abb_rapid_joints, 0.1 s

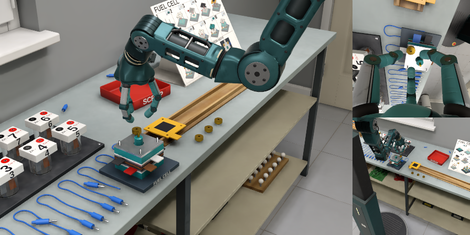R joints -16 16 91 -22 -74 -145, 519 88 147, 0 0 -100, -95 32 0, 40, tips 0 -28 153, 25 14 153, -25 14 152. Torso joints 819. Base. Camera -241 933 744, 53 -70 -48, -80 -60 0
MoveAbsJ [-16.4,16.1,90.8,-22.2,-73.6,-145.3], vmax, fine, tool0;
g_MoveTo 40.3;
Set_thumb [0.0,-28.3,152.6];
Set_index [24.8,14.3,152.6];
Set_middle [-24.6,14.2,152.1];
Set_torso [819.4];
Set_base [0.0,0.0,0.0];

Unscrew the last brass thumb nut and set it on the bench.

MoveAbsJ [-17.2,16.8,88.8,-26.2,-75.4,-138.0], vmax, fine, tool0;
g_MoveTo 40.9;
Set_index [24.6,14.8,152.6];
Set_middle [-25.6,14.6,152.1];
Set_base [-0.1,0.0,0.0];
